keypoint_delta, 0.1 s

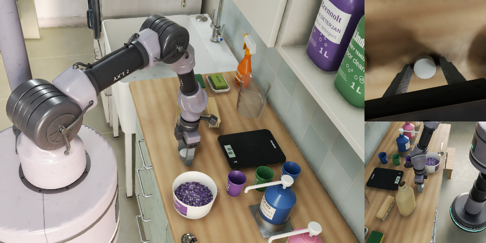R 102 1078 974, 0 100 0, 33 0 -94, 63. Camera 1090, 6 68 73, 100 -8 0

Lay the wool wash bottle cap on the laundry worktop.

R500499500
